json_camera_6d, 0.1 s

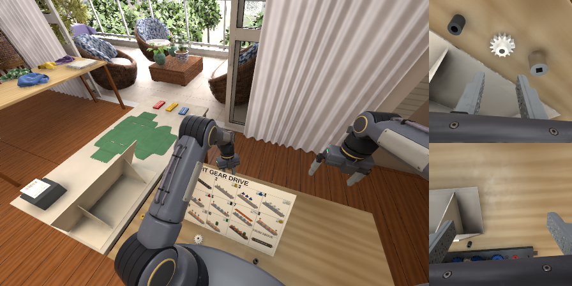R 400 115 557, 0 71 71, 94 25 -25, 110. L 77 179 852, 10 91 41, 96 -20 20, 38. Base. Camera 1598, 0 -71 -71
{"right": {"position": [0.400, 0.115, 0.557], "rotation": [0.347, -0.663, 0.663, 0.938, 0.245, -0.245], "gripper": 0.110}, "left": {"position": [0.077, 0.179, 0.852], "rotation": [-0.264, -0.373, 0.889, 0.959, -0.198, 0.202], "gripper": 0.038}, "base": [0.000, 0.000, 0.000]}

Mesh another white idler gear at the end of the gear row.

{"right": {"position": [0.400, 0.116, 0.557], "rotation": [0.347, -0.663, 0.663, 0.938, 0.246, -0.245], "gripper": 0.110}, "left": {"position": [0.077, 0.197, 0.870], "rotation": [-0.225, -0.349, 0.909, 0.969, -0.174, 0.173], "gripper": 0.038}, "base": [0.000, 0.000, 0.000]}
